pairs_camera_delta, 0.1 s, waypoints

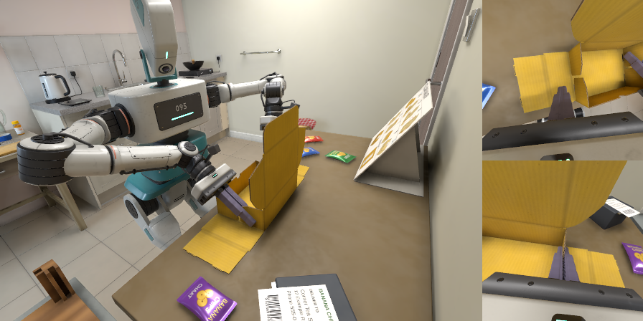R 28 158 621, 72 67 -16, -55 42 -73, 2. L 121 9 853, 2 100 9, -54 9 -83, 0. Camera 451, -7 -89 -45

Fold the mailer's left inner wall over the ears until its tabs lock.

R: position x=-1 y=+0 z=+0 rotation rx=-0.5 ry=+0.0 rz=-0.4 grip=-2 | L: position x=+15 y=-13 z=+19 rotation rx=+1.7 ry=+0.5 rz=-1.2
